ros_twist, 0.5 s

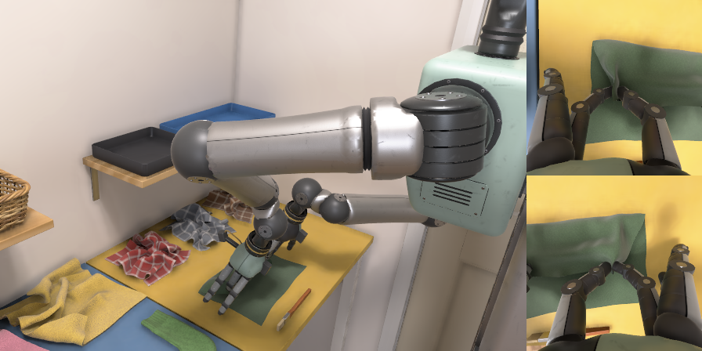R 481 -68 849, 37 0 -93, 0 -100 0, 0, tips 0 -13 146, 23 87 142, 0 3 148, -23 77 145. L 485 97 836, 38 -1 -93, 5 -100 3, 0, tips 0 12 146, 23 -83 144, 0 -4 147, -23 -81 144. Base. Camera -24 854 1549, 47 -79 -41, -84 -54 8

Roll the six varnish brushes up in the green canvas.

right_twist: {linear: {x: 0.029, y: -0.013, z: 0.046}, angular: {x: 0.00, y: 0.00, z: 0.00}}
right_gripper: {position: 0.000}
right_thumb: {thumb_x: 0.000, thumb_y: 0.000, thumb_z: 0.000}
right_index: {index_x: 0.000, index_y: 0.000, index_z: 0.000}
right_middle: {middle_x: 0.000, middle_y: 0.000, middle_z: 0.000}
right_ring: {ring_x: 0.000, ring_y: 0.000, ring_z: 0.000}
left_twist: {linear: {x: 0.020, y: 0.003, z: 0.067}, angular: {x: 0.00, y: 0.00, z: 0.00}}
left_gripper: {position: 0.000}
left_thumb: {thumb_x: 0.000, thumb_y: 0.000, thumb_z: 0.000}
left_index: {index_x: 0.000, index_y: 0.000, index_z: 0.000}
left_middle: {middle_x: 0.000, middle_y: 0.000, middle_z: 0.000}
left_ring: {ring_x: 0.000, ring_y: 0.005, ring_z: 0.002}
cmd_vel: {linear: {x: 0.000, y: 0.000}, angular: {z: 0.000}}
